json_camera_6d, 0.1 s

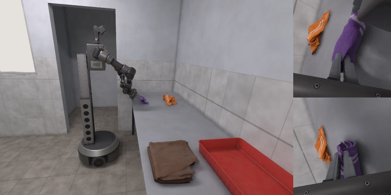R -85 14 1793, 83 50 25, -54 83 16, 8. L -101 -18 1895, 85 53 8, -53 84 6, 7. Base. Camera 638, 4 -95 -30
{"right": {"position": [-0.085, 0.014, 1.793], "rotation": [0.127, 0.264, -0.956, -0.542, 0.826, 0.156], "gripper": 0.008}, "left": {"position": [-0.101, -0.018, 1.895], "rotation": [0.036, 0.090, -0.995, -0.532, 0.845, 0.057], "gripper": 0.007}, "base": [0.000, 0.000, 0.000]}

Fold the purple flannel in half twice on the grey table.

{"right": {"position": [-0.103, 0.027, 1.794], "rotation": [0.129, 0.262, -0.956, -0.580, 0.803, 0.141], "gripper": 0.001}, "left": {"position": [-0.119, -0.006, 1.897], "rotation": [0.037, 0.091, -0.995, -0.570, 0.820, 0.053], "gripper": 0.004}, "base": [0.000, 0.000, 0.000]}
